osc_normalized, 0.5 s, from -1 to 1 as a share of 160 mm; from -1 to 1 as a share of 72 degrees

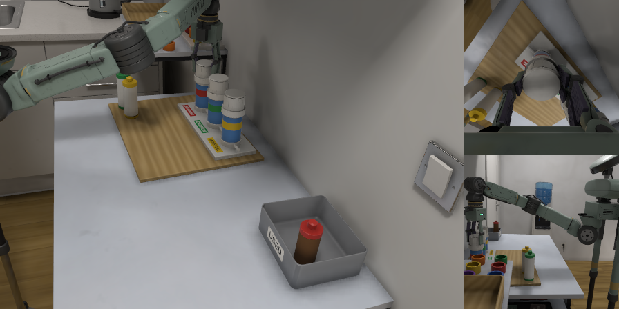R 805 137 168, 0 0 -100, 75 -66 0, 56. Base. Camera 427 -1079 652, 32 78 -53, 94 -33 8

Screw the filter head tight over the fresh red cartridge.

[-0.002, 0.000, -0.004, 0.000, 0.000, -0.812, 0.19, 0.000, 0.000, 0.000]
